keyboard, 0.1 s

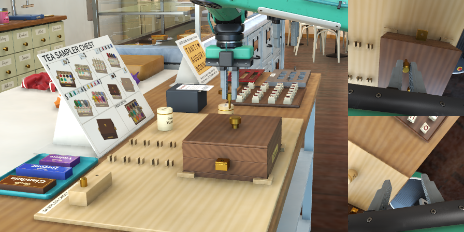R 340 221 1659, 0 100 0, 89 0 45, 55. L 130 298 1304, 0 100 0, 95 0 -31, 13. Base. Camera 451, -1 26 97, 100 3 0

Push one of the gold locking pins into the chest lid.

L> d11 f11 w8 x13
